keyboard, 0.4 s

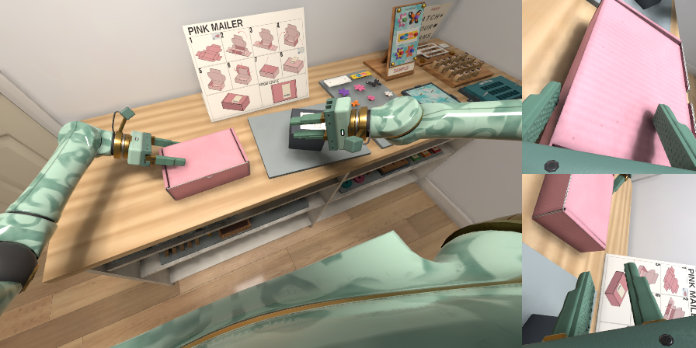R 89 343 357, -87 38 31, -35 -93 14, 31. L -244 452 367, 83 50 22, 41 -30 -86, 91. Base. Camera 523, 0 84 54, 100 0 0

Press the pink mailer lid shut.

R> d81 r6 w50 i2 q6 j4 L> a4 r17 x1
